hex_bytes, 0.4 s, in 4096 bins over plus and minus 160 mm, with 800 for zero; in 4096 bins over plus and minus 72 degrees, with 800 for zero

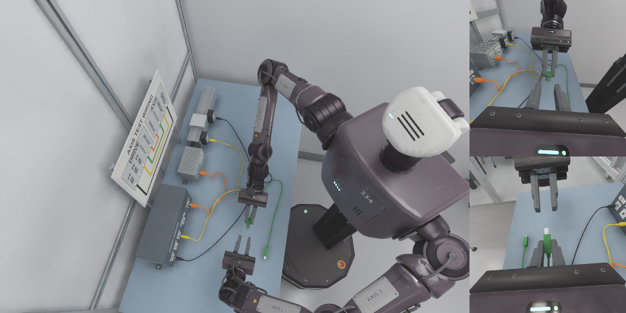R 9 1155 288, -17 61 -78, -97 0 22, 13. L -12 1128 207, 21 39 90, 97 0 -23, 24. Base. Camera 2149, -4 90 44, 100 4 0

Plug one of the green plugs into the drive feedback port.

800800800800800800FFF7E88038B1801806803C71800800800
